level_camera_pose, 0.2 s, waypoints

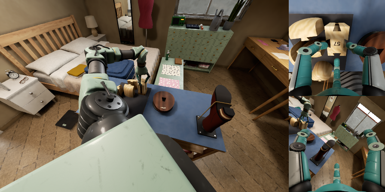R 461 198 12, -11 7 99, 99 -6 12, 142, tips 0 -82 147, 71 41 147, -71 41 147. L -23 530 622, 0 100 -1, 97 0 24, 55, tips 0 36 147, 31 -18 147, -31 -18 147. Base. Head 58 49. Camera 686, 0 76 66, 100 0 0
R615549253489507599599494512142t500500500i500500500m500500500 L494633406500600499597500524055t500500500i500500500m500500500 B500500500 E500500

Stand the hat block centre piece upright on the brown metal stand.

L494637406500600499597500524055t500501500
